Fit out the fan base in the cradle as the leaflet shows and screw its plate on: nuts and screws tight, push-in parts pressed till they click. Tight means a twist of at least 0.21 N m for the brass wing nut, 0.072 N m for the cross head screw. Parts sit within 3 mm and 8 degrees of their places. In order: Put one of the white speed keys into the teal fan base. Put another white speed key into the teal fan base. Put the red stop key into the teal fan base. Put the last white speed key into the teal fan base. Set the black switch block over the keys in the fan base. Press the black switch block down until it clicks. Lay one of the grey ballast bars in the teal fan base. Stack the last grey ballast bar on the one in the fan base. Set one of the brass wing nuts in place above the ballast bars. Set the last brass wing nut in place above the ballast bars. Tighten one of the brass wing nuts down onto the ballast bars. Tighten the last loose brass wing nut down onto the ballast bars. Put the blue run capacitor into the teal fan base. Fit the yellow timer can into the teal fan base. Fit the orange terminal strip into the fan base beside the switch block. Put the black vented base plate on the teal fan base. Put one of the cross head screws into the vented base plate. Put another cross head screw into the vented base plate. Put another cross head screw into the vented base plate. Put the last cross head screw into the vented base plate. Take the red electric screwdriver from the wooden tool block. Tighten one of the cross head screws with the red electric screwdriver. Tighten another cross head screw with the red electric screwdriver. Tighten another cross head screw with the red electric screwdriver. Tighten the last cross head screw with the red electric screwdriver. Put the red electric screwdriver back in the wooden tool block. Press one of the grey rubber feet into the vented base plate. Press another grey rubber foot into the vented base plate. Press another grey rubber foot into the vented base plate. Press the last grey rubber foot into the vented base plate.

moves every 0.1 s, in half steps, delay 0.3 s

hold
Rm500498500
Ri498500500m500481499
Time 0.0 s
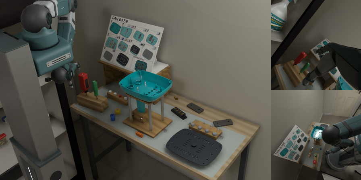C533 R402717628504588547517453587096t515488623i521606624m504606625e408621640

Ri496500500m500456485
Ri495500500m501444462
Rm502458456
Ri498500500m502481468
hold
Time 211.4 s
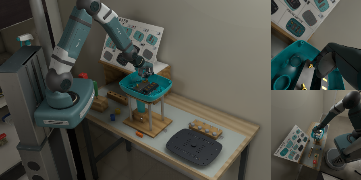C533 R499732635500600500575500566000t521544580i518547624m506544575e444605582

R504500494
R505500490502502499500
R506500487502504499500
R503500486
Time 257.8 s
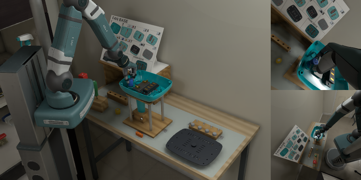C533 R477729630495600495568507573010t515531624i515566625m506545563e433598577

hold
R499504498502500499500
R497508497502502499500
R497510497
R499508498
R502504499
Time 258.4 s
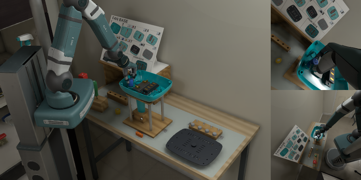C533 R477729630495600495568507573010t515531624i515566625m506545563e433598577

R503504501
R503502503
hold
R501500502503500497500
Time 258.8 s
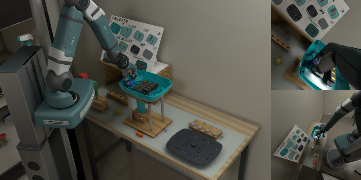C533 R477730629495600496569506572010t516531624i515566625m506545563e434598578

R500500500507500495500
R499502496508500493500
R499502496508500493500
R499504496
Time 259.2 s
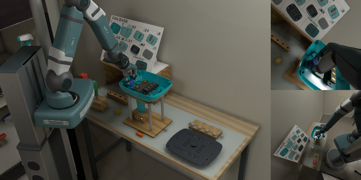C533 R477731630496600496569506572010t516530624i515566625m506545563e434599578

R497506499
hold
hold
hold
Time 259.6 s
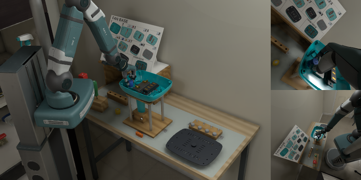C533 R477731629500600501569499572010t516530624i515566625m506545563e434599578

R499506498
R499512498
R499512498
R500510500
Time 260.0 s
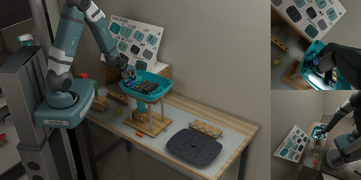C533 R476732629500600501569499572010t516531624i515566625m506545563e435599579

hold
hold
R500504500t501514496i502485496
R500500500t500505499i500495499
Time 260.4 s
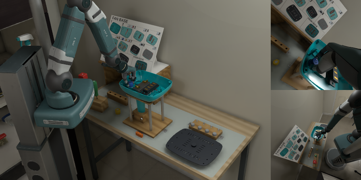C533 R476733629500600501569499572010t516531624i515566625m506545563e436600580

R500496500t500499500i500501500
R500488500t500497500i500503500
R499470498t500495500i500505500
R499452498t500492500i500506500m500499505
R500444500i500504500m500499506
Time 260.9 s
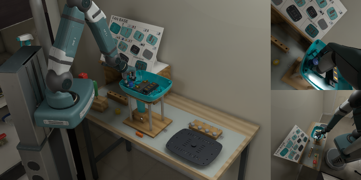C533 R476733629500600501569499572012t515529625i515567625m506545563e435600579

R500448500t500496500i500501500m500500507
R500468500t500499500i500499500m500500506
R500488500m500500505
Rm500500502
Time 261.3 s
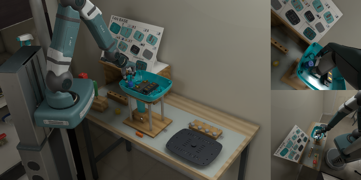C533 R476724629500600501569499572021t515522625i515573625m506544567e429596573

Rm500500502
R497498503500498500500t500494500i500506500
R481484523500492500500t500493500i500507500
R462474545498484501500
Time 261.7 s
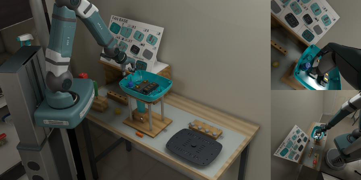C533 R476720629500600501569499572022t515521625i515573625m506544573e427594570

R440494560498478501500
R429528566500474500500
R432560561500476500500
R439582552500480500500
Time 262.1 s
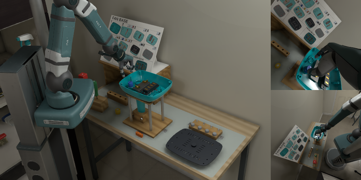C533 R471717635500600500563500578032t515515625i515579625m506544574e424593571

R448596542502484499500
R457602534502488499500
R463606525502490499500
R464608518502490499500
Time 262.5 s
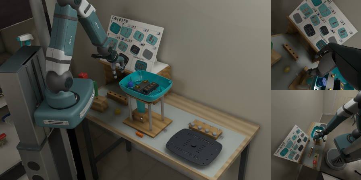C533 R460728646500600499551500586032t515514625i515579625m506544574e426598582

R468612511502492499500
R475612508502494499500
R489612500
R502610495500502500500
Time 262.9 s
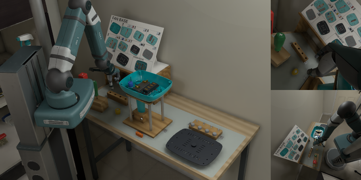C533 R452750651501600500543500590032t515514625i515579625m506544574e432613602

R513598490501506502500
R517580489500506500500
R514546492500504500500
R505516496
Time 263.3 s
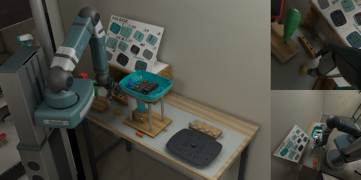C533 R450774652501600500541500591032t515514625i515579625m506544574e438633617

hold
hold
hold
hold
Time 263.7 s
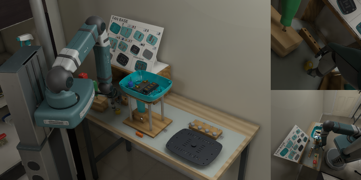C533 R452785651500600500544500590032t515514625i515579625m506544574e442644620

hold
R502514499t500507500i500495500
R501526497
R501530497i500495500
R500524500t500505500i500495500
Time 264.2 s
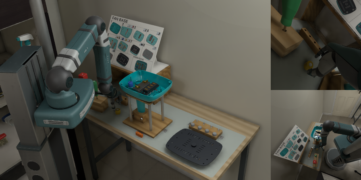C533 R452785651500600500544500590032t515514625i515579625m506544574e442644620

R499518498t500504500i500495500
R500512500t500504500i500495500
Rt500504500i500495500
Rt500505500i500495500
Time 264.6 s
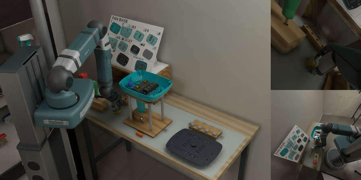C533 R452791650500600500544500590021t515522625i515573625m506544574e443649622

Rt500501500i500499500
Rt500510498i501490498m500500499
Rt502519494i503481494m500500497
Rt503526491i504475491
Rt502525491m500500497
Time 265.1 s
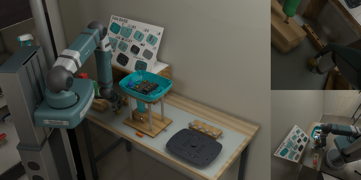C533 R452792650500600500544500590017t515525625i515569626m506544574e443651622

Rt502526491i503474491m500500497
Rm500500497
Rm500500497
hold
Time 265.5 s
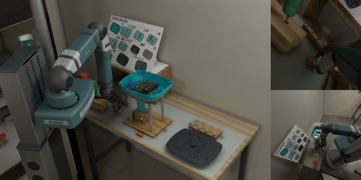C533 R452792650500600500544500590014t516527624i516568625m506544571e443651622

R500494500m500500497
R494468502
R489436504500498500500
R484412508500494500500m500501497
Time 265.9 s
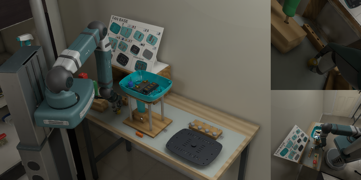C533 R452792650500600500544500590013t516527624i515568625m507544567e443651622

R483400511500494500500
R487396511500496500500
R493396509498498501500
R505396507
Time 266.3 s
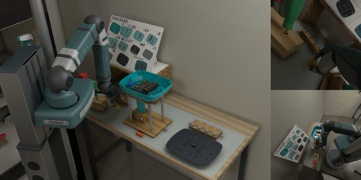C533 R450780651500600500542500591014t516527624i515568625m507544565e439639619

R517396506496504501500
R531400503496508501500
R540402499496510501500
R546404497496510501500
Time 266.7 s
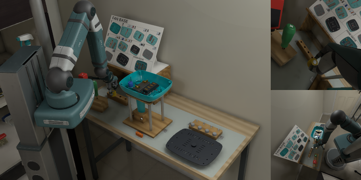C533 R449758653500600500540500592014t516527624i515568625m507545563e433619608

R550404496498512501500
R555408491498512501500
R561414487496514501500
R570426477496516501500
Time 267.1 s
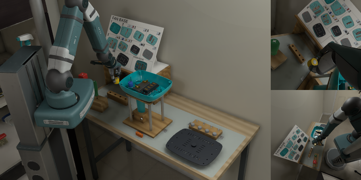C533 R457737653499600498546503589014t516527624i515568625m507545563e429604592

R580440469496520501500
R587470459496522501500
R588502455496522501500
R565544464498516501500
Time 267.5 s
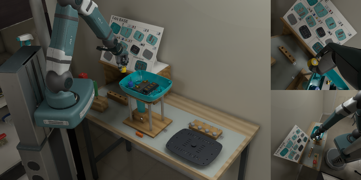C533 R469719651497600496555504583014t516527624i515568625m507545563e427597579

R538576477500510500500t501525491
R519580488
R509564494
R503536497
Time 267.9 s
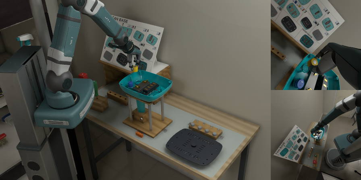C533 R485718643495600495566507574014t516527624i515568625m507545563e432598578

hold
R499500498
hold
hold
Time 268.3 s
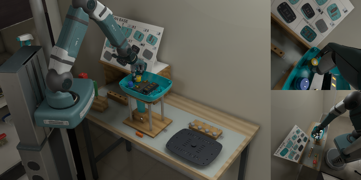C533 R487732642495600495568507573014t515528624i515568625m507545563e440604584

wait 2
R497504497499496498500
R496508495499494496500
R497510497
R500508500
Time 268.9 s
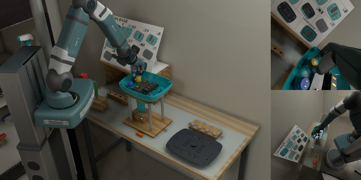C533 R487732641496600495568507573014t515528624i515568625m507545563e440604584

R501504502
R503502503
hold
R503500501
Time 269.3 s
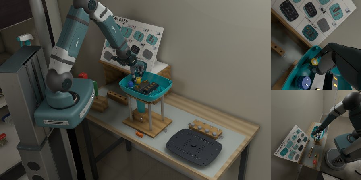C533 R487733641497600495566506575014t515528624i515568625m507545563e440605585

R503502501503500497500
R500502500507500495500
R499504498506500493500
R499504496506500493500
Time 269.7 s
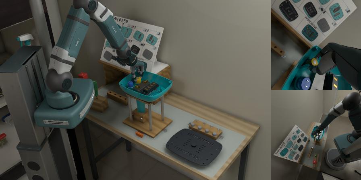C533 R487733642497600495566506575014t515527624i515567625m507545563e440605585

R499506496
R499508496
hold
R499506498500500500500
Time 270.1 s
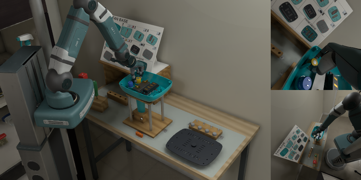C533 R487734641502600499566499575014t515527624i515567625m507545563e440605585

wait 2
R499508498
R499510498
R499516498t500525492
R499518498
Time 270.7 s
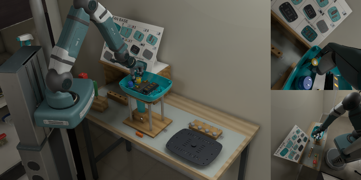C533 R487734641502600500566499575014t515527624i515567625m507545563e440605585

R499516498
hold
hold
R499506498t500513497i502486497
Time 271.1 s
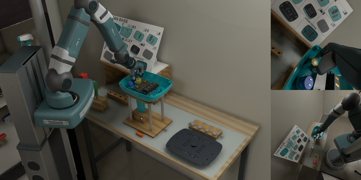C533 R487735641502600500566499575014t515527624i515567625m507545563e441606586

R500500500t500501500i500500501
R500496500t500498500i500502500
R499486498t500496500i500504500
R500466500t500493500i500506499m500499503
R500446500i500506499m500499507
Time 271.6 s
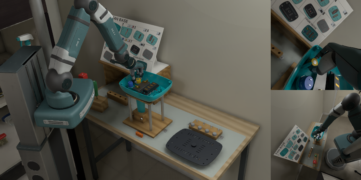C533 R487735641502600500566499575015t515526624i515568626m507545563e441605586

R500436500t500496500i500503500m500499508
R500440500t500499500m500499507
R500462500m500500505
R500486500
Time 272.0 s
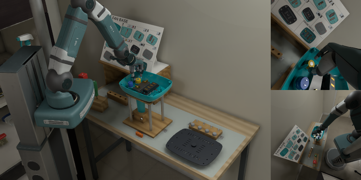C533 R487728641502600500566499575024t515520624i514574625m507544566e437602582

R500498500
hold
R499496498499498498500t500495500i500505500m500500501
R499480498500492494500t500490500i500509500
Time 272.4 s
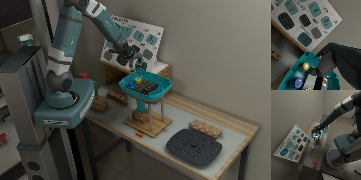C533 R487720641502600500566499575025t515519624i514575626m507543573e433598577

R500464500497486488500
R499470498496480484500i501505500
R499484496496478480500
R499496498495476476500
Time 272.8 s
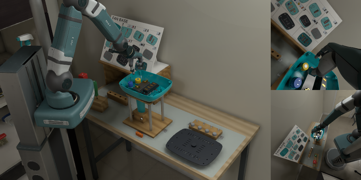C533 R487718641504600499564498577031t515515624i514579626m507543574e432597576

R497500499495474476500
R497502497493476477500
R499502498494476474500
R499502498494476474500
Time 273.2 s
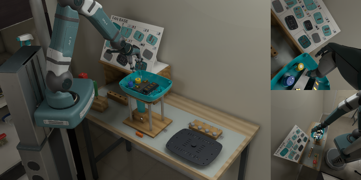C533 R487714641519598498551492586040t515509624i515584626m507543574e429596573

R499502498492478475500
R499502496492478475500
R499504496494478474500
R499504496494478472500
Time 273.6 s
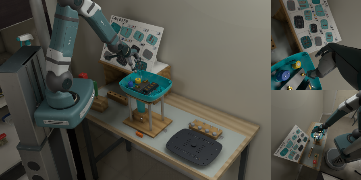C533 R488714640537593499532488594040t515509624i515584626m507543574e429596574

R499504496492478473500
R499502496492480473500
R499502496492480473500
R499504496494482472500
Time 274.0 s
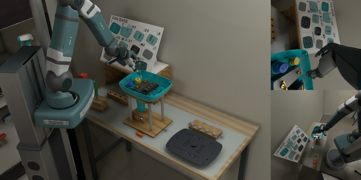C533 R488714640554584502514489598040t515509624i515584626m507543574e429596575

R499506496494482472500
R501504497492484475500
R501502497494488479500
R499502498497492486500
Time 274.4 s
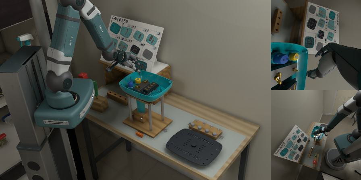C533 R488714639569572506498494600040t515509624i515584626m507543574e430597577

hold
hold
hold
B503500497
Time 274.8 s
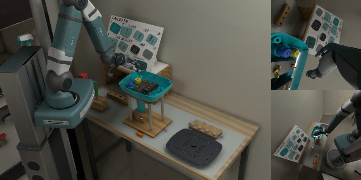C533 R489715639579561510488499599040t515509624i515584626m507543574e432598579

B510500489
B521500477
R506500498 B533499465
B544498454
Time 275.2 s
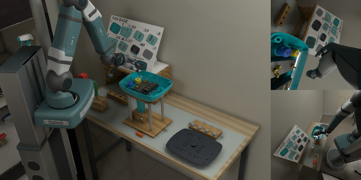C533 R489715639579560510488499599040t515509624i515584626m507543574e432598579

R503500497 B552497445
R503500497 B558497438
B563496433
B567496429
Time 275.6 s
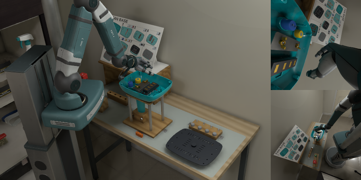C533 R510715626580560502498499600040t515509624i515584626m507543574e447598572

R501500497501500502500 B568496428
B566496430
R497498499500500500500 B563496432
B558496438
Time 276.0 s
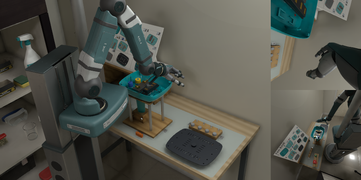C533 R548715593578560486518499598040t515509624i515584626m507543574e475598553

B551497447
R498500501 B542498457
B532499468
B520499479
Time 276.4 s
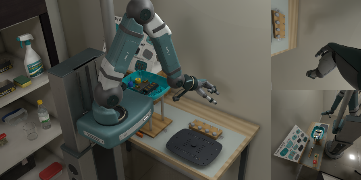C533 R582715548573561469540499592040t515509624i515584626m507543574e504598523

B509499491
R497498503 B502499502
R497498503 B499499514
B499499527
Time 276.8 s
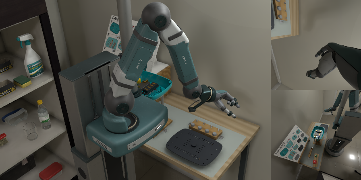C533 R592715530570561463547499588040t515509624i515584626m507543574e511598513

R500500500 B500499539
R499500503 B500499549
B500499558
R499500503500500500500 B500499566
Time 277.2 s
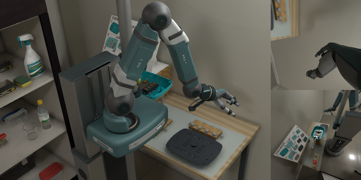C533 R591715535572561466543499590040t515509624i515584626m507543574e511598515

B500499573
B500499577
B500499579
B500499579
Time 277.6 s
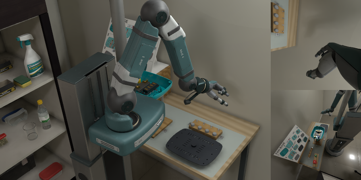C533 R585715556576561479528499596040t515509624i515584626m507543574e510598523

B501499577
B501499574
B501499569
B500499562
